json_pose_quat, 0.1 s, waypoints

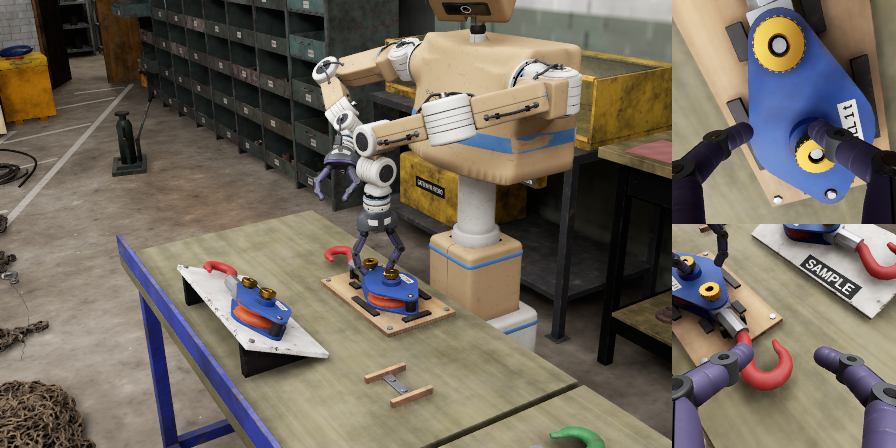R 339 -162 171, 55 61 -57, 74 -67 0, 46, tips 0 -31 146, 0 31 147. L 374 111 86, 0 -1 -100, -96 28 0, 42, tips 0 27 145, 0 -32 147. Base. Camera 1145 1409 807, -42 -82 -37, -88 47 -4
{"right": {"position": [0.339, -0.162, 0.171], "rotation": [0.188, -0.810, -0.358, -0.424], "gripper": 0.046, "thumb": [0.000, -0.031, 0.146], "index": [0.000, 0.031, 0.147]}, "left": {"position": [0.374, 0.111, 0.086], "rotation": [0.003, 0.602, -0.799, 0.003], "gripper": 0.042, "thumb": [0.000, 0.027, 0.145], "index": [0.000, -0.032, 0.147]}, "base": [0.000, 0.000, 0.000]}

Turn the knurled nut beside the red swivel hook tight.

{"right": {"position": [0.339, -0.163, 0.171]}, "left": {"position": [0.368, 0.126, 0.085], "rotation": [0.003, 0.605, -0.797, -0.003], "gripper": 0.048, "thumb": [0.000, 0.034, 0.146]}}
